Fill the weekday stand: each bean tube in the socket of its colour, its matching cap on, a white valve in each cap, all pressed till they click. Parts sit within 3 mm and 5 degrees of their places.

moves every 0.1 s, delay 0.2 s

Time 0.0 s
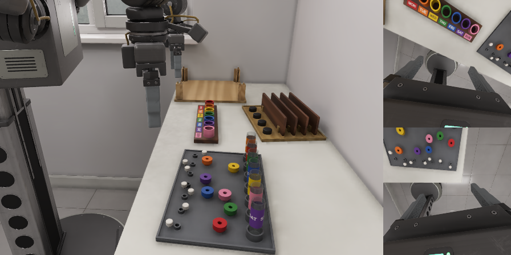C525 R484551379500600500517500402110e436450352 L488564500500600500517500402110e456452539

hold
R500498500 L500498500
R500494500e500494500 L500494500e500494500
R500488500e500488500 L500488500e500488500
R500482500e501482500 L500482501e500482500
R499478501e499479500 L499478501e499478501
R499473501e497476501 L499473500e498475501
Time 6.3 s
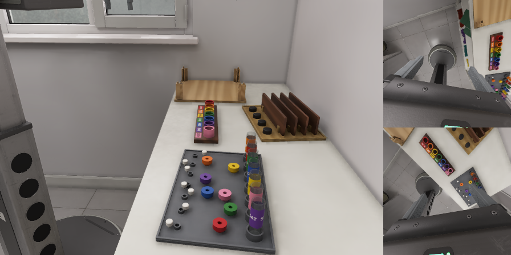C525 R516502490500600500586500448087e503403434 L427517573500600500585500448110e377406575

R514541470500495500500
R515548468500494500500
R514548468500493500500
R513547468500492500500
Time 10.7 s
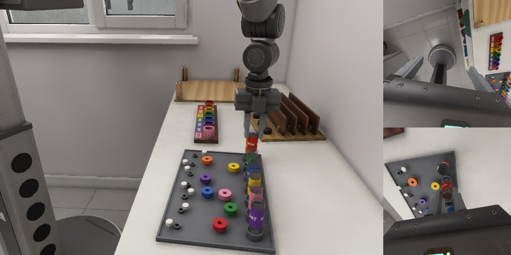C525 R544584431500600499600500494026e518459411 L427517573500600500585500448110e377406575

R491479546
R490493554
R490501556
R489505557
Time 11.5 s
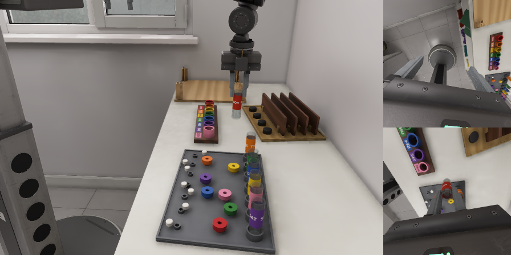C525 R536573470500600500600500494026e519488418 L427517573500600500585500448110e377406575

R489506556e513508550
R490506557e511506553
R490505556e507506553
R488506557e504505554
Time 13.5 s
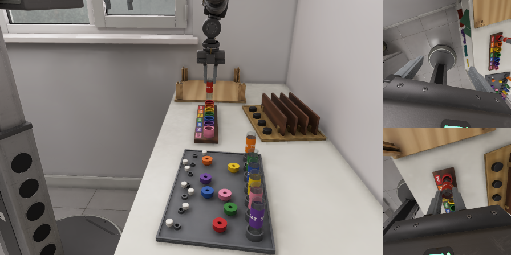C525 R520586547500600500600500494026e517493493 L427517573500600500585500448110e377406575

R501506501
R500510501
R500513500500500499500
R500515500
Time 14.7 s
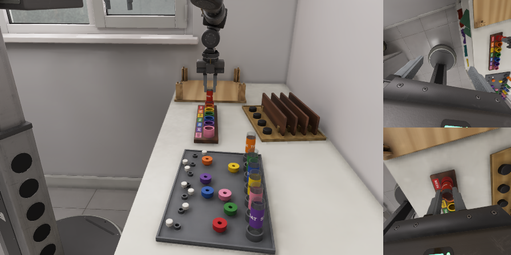C525 R520596548501600500600499494026e514498495 L427517573500600500585500448110e377406575

R500520500
R500521499
R500519499
hold
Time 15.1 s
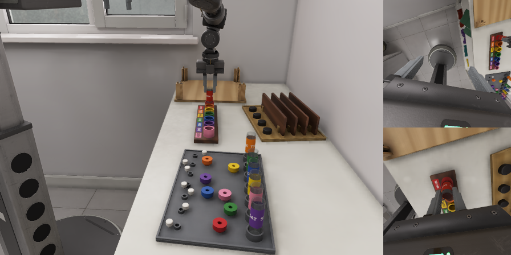C525 R520597548501600500600499494027e513499496 L426516572500600500585500448110e377406575

hold
R500512499
R500508499
R500505499
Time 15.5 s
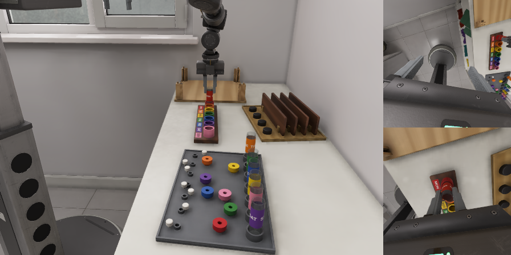C525 R520597548501600500600499494026e513499495 L426517573500600500585500448110e377406575

R500502499499500500515
R500501499500500500500
hold
hold
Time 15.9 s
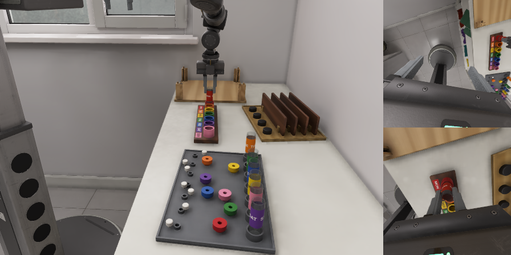C525 R520597548500600500600500494028e514499495 L427517573500600500586500448110e376406575

R500499500
R499491500
R500482499
R502474494
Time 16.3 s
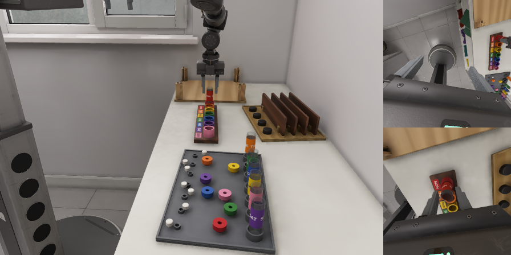C525 R520596548500600500600500494041e514498494 L427517573500600500586500448110e376406575

R503472485
R507479468e518484468
R511491453
R513499443
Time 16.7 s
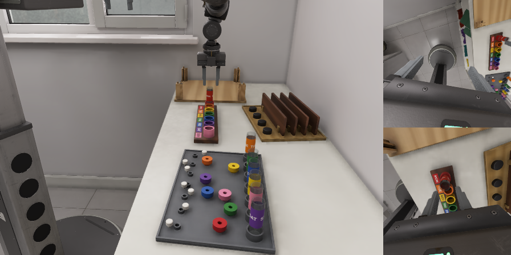C525 R522586542501600500600499494041e520492486 L427517573500600500586500448110e377406575

R513502442
R513502442
R513502443
R513502444
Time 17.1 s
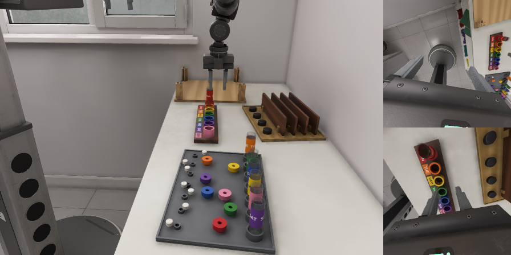C525 R528586518501600500600499494041e526490463 L427517573500600500585500448110e377406575

R512502444
R512502443
R513502444
R514502442
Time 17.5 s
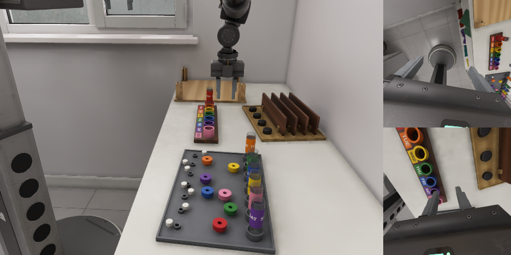C525 R533587494501600500600499494041e526486443 L427517573500600500586500448110e377406575

R513501442
R512501444
R513502444
R513502444
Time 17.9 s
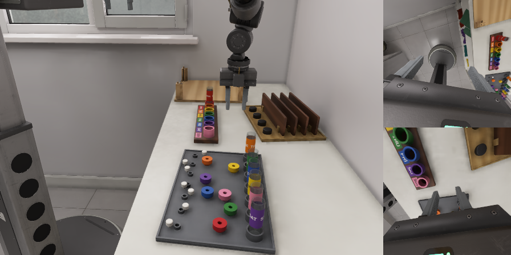C525 R539587470501600500600499494041e523479425 L427517573500600500586500448110e377406575

R513503445
R511505455
R508508467
R504508481
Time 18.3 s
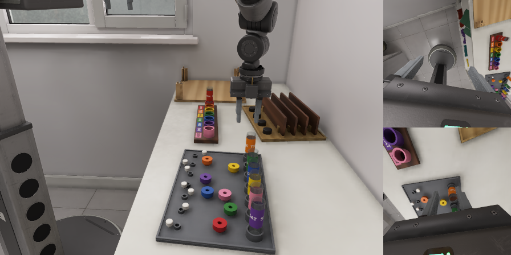C525 R544589448500600500600500494041e520473414 L427517573500600500586500448110e377406575

R501507492
R500504499
hold
hold
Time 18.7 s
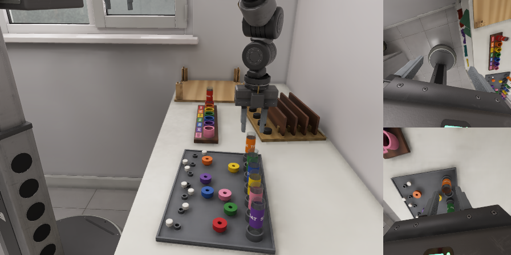C525 R545592443500600500600500494041e519474414 L427517573500600500586500448110e377406575

hold
R499504499
R499509499
R500513499
R500513499
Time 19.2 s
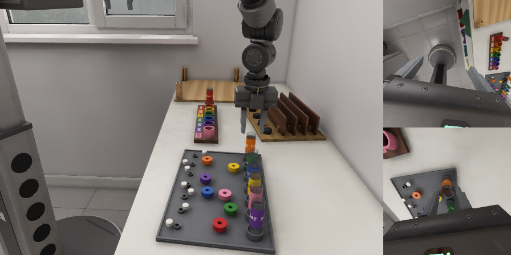C525 R545594443501600500600499494041e520475414 L427517573500600500586500448110e377406575

R499510500
R499505500
R500502500
hold
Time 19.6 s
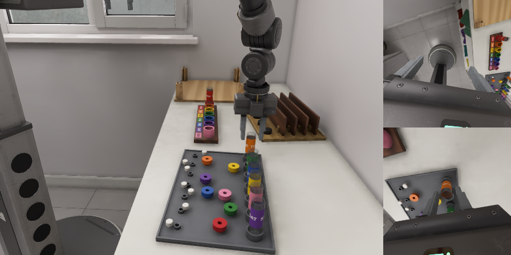C525 R545598443500600500600500494041e520477416 L427517573500600500585500448110e377406575

hold
R499500500500500500460
hold
hold
hold
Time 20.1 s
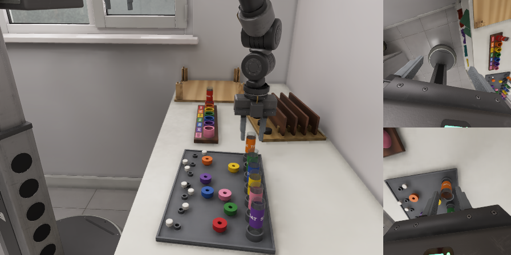C525 R545598443501600500600499494030e520478416 L427517573500600500586500448110e377406575

R500499500
R500495500
R500488501
R499479504
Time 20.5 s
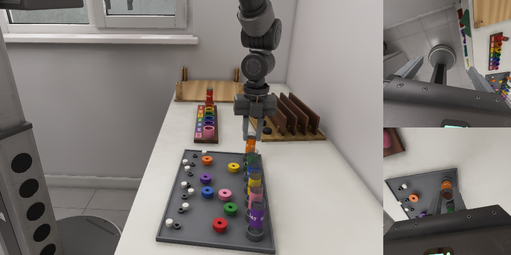C525 R545597443501600500600500494026e520477416 L427517573500600500586500448110e377406575

R497473510
R493476525
R489484540
R487493550
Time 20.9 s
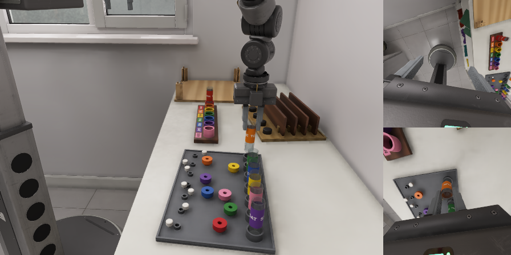C525 R544588447501600500600499494026e519473413 L427517573500600500586500448110e377406575

R487496553e511513528
R486498554
R486497554
R485497552
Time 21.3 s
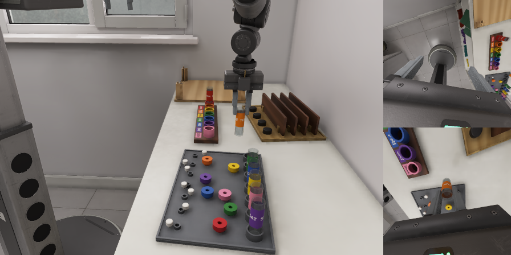C525 R538586469501600500600499494026e523477423 L427517573500600500586500448110e377406575

R485497553
R485497553
R486497553
R486497553
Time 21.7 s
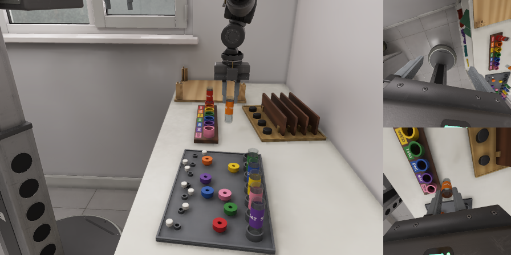C525 R532585491501600500600499494026e526484439 L427517573500600500586500448110e377406575

R486498553
R486497553e499507550
R485497552
R486497551500499500500
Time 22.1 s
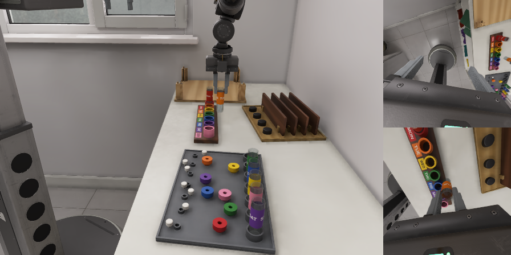C525 R526584513500600500600500494026e527488459 L427517573500600500586500448110e377406575

R486499549
R489502541500500500500
R492506529
R496507515
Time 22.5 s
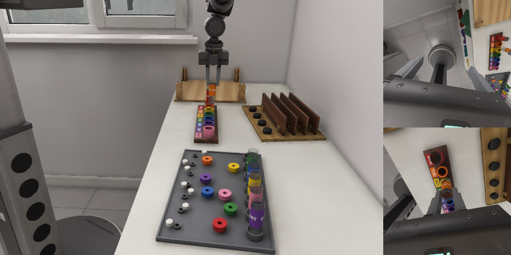C525 R521583533500600500600500495026e523491478 L427517573500600500586500448110e377406575

R498506505
hold
hold
R500500500
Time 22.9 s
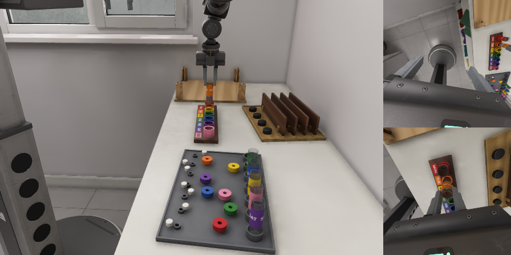C525 R520586537500600500600500494026e521493482 L427517573500600500585500448110e377406575

hold
hold
R500502499
R500506498
